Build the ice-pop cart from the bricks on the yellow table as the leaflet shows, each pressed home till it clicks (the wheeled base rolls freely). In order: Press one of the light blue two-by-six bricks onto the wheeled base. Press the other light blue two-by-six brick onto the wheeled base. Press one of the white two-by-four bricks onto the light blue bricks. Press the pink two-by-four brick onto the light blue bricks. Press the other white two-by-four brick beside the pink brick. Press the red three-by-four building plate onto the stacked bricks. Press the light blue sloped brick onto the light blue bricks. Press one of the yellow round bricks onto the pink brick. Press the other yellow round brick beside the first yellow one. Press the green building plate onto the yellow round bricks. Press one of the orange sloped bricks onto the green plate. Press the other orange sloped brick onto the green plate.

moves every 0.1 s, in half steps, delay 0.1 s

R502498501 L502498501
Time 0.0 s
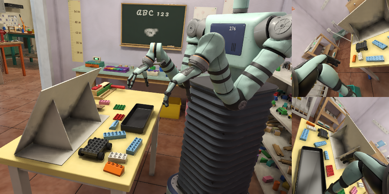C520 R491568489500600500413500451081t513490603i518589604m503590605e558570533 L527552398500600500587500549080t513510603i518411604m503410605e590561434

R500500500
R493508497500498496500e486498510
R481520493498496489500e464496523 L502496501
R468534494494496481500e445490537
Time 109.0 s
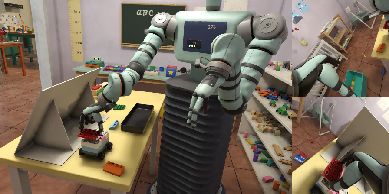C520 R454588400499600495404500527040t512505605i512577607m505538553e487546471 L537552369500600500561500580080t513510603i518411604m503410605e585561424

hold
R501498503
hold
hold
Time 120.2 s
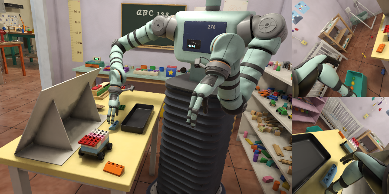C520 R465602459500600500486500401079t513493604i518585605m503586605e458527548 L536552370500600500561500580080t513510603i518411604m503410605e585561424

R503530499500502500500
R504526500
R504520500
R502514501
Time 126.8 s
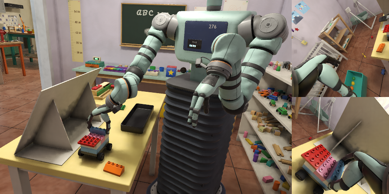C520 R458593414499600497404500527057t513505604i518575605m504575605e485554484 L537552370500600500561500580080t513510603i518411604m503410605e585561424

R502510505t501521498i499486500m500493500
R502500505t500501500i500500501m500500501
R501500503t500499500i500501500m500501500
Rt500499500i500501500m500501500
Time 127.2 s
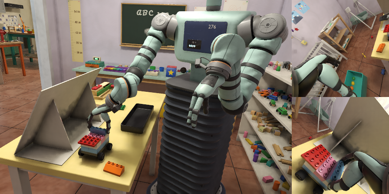C520 R458593414500600498404501527061t513503604i518576606m504576605e485554484 L537553369500600500561500580080t513510603i518411604m503410605e585561424

Rt500499500i500502500m500502500
R503492503t500499500i500503500m500503500
R502468501500498500500t500491500i500508500m500508500
R501442498t500491500i500508500m500509500
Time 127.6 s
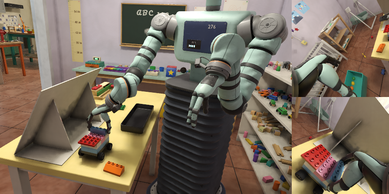C520 R458590414500600498403501526067t513500604i518580606m504580605e486555484 L537552369500600500561500580080t513510603i518411604m503410605e585561424

R497416497500492500500t500494500i500504500m500505500e504494484
R492398493500486500500t500499500m500501500e498486478
R482390485502482501500m500498500e493476467
R476388480502476501500t500501500e483466461
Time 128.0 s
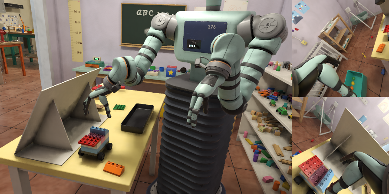C520 R456569412501600498401501517078t513494604i518584606m504585605e486552479 L537552369500600500561500580080t513510603i518411604m503410605e585561424

R469390473500472500500e467456464
R464394471499470502500e455446468
R457396473501466503500e441436475
R450402481500464500500e431430491
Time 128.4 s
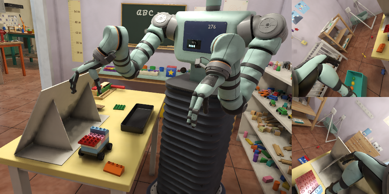C520 R447546406500600499400500493077t513495604i518584606m504584605e477541472 L537552369500600500561500580080t513510603i518411604m503410605e585561424

R436418506500462500500e419436523
R423442533500460500500
R422478560498460499500
R427510579498460499500
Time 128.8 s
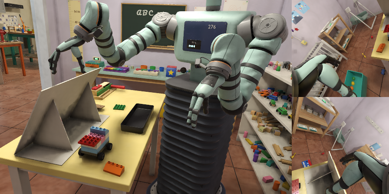C520 R431534411501600499407501464077t513495604i518584606m504584605e460531483 L537552369500600500561500580080t513510603i518411604m503410605e585561424

R436532589499458502500
R442540589500458500500
R445542588500460500500
R446544586500460500500
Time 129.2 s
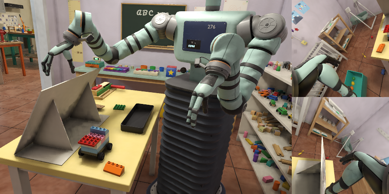C520 R418543430501600499423500436077t513495604i518584606m504584605e454534508 L536552370500600500561500580080t513510603i518411604m503410605e585561424

R445544588500460500500
R445544588500462500500
R445544588502466501500e513510556
R446546586501468503500
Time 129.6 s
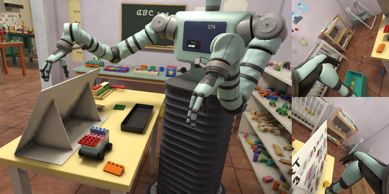C520 R405553450501600500445500417077t513495604i518584606m504584605e456535525 L536552370500600500561500580080t513510603i518411604m503410605e585561424

R447552583499468502500
R450558581500472500500
R455570573502476501500
R465582557501480503500
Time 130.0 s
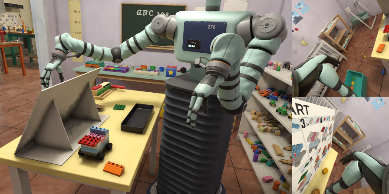C520 R393567468502600499464500407077t513495604i518584606m504584605e457536531 L536552370500600500561500580080t513510603i518411604m503410605e585561424

R480594535501488503500
R492598514501494503500
R500588504
R504574500
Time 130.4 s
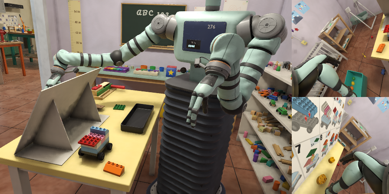C520 R389589473501600499470499405077t513495604i518584606m504584605e460541526 L536552370500600500561500580080t513510603i518411604m503410605e585561424

R505556498
R504538500
R503518499502500501500
hold
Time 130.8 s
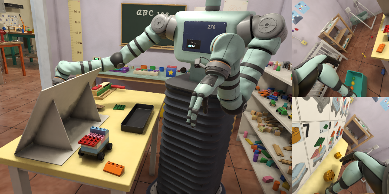C520 R389599473501600499470500405077t513495604i518584606m504584605e460542522 L536552370500600500561500580080t513510603i518411604m503410605e585561424

hold
hold
hold
R503504499501502503500t500503500i500498500m500497500
R501514498501504503500t500509500i500492500m500491500
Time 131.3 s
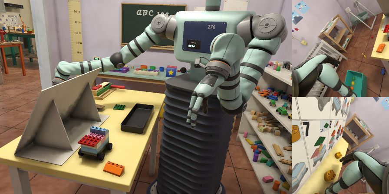C520 R389599472501600500469500405076t513495604i518584606m504584605e460542522 L536552370500600500561500580080t513510603i518411604m503410605e585561424

R501522498500504500500t500512500i500489500m500488500
R503526499t500512500i500490499m500488500
R503526499499502502500t500505500i500490500m500495500
R502524501t500505500i500496500m500495500
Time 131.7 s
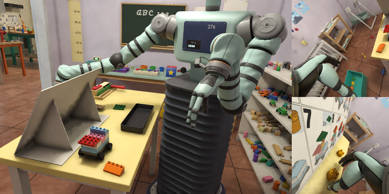C520 R389605472500600500467500406052t513507605i518572605m504571605e460543519 L536552370500600500561500580080t513510603i518411604m503410605e585561424

R502516501m500499500
R503506499t501515498i500492499m500495499
R504502501t500502500i500498500m500498500
R504498501t500510499i500492499m500495500
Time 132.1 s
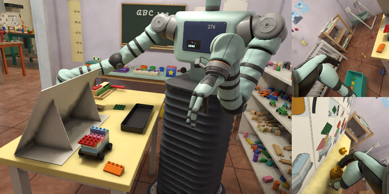C520 R389609472500600500467500406040t513515604i518566605m504568605e460542516 L536552370500600500561500580080t513510603i518411604m503410605e585561424

Rt499495500i500502500m500500501
Rt500496500i500502500
hold
hold
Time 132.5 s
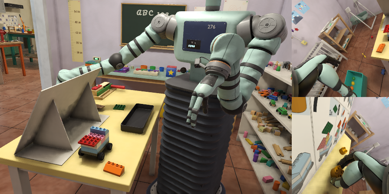C520 R389609472500600500467500406040t513513604i518566605m504567606e460542516 L536552370500600500561500580080t513510603i518411604m503410605e585561424

R504494501
hold
hold
hold
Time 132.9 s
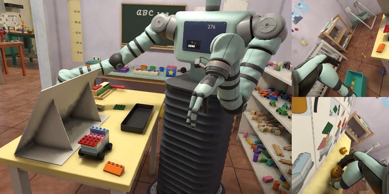C520 R389609472500600500467500406043t513512604i518567605m504567606e460542517 L536552370500600500561500580080t513510603i518411604m503410605e585561424

Rt500505500i500495500m500494499
hold
Rt500505500i500495500m500495500
Rt500504500i500495500m500496500
Rt500504500i500495500m500496500
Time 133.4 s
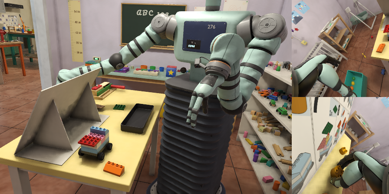C520 R389609472500600500467500406032t513516604i518561605m504561605e460542517 L536552370500600500561500580080t513510603i518411604m503410605e585561424

Ri500495500m500495500
Rt500503500i500495500m500495500
Rt499500500i500499500m499500500
Rt501511498i499494498m500498499
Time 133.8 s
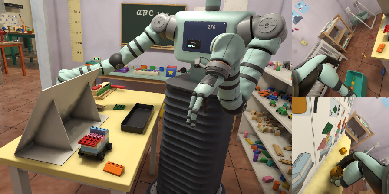C520 R389609472500600500467500406028t513517605i518557606m504557605e460542517 L536552370500600500561500580080t513510603i518411604m503410605e585561424

Rt502522494i499488496m500495498
Rt503529490i499483494m500492497
Rm500491497
Ri499481494m500490497
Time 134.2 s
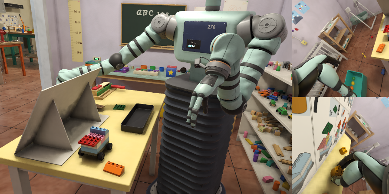C520 R389609472500600500467500406024t513520604i518557605m503557605e460542517 L536552370500600500561500580080t513510603i518411604m503410605e585561424

hold
R502480501
R504456501m501490496
R504428501500504500500
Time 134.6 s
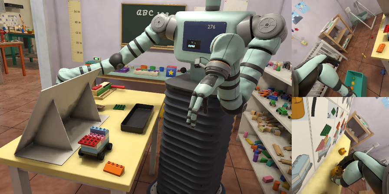C520 R389605472499600500467500406024t513520604i517557605m503557605e461543520 L536552369500600500561500580080t513510603i518411604m503410605e585561424

R504402501500508500500
R504386501500512500500e498490538
R503380499500514500500
R503376499498518499500
